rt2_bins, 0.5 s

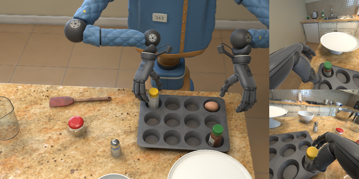R 474 -67 1005, 30 35 -89, 75 -66 -1, 64, tips 17 6 124, 27 86 125, 6 87 125, -16 87 121. L 581 220 1105, 30 -36 -88, -79 -62 -2, 69, tips 17 -4 124, 27 -90 125, 6 -89 125, -16 -90 121. Camera 1362 -27 2033, -66 -8 -75, -9 100 -3

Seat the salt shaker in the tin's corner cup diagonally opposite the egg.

0 165 94 166 131 125 121 84 128 128 128 128 128 128 128 128 128 128 128 128 128 128 128 128 128 128 71 128 128 128 128 128 128 128 128 128 128 128 128
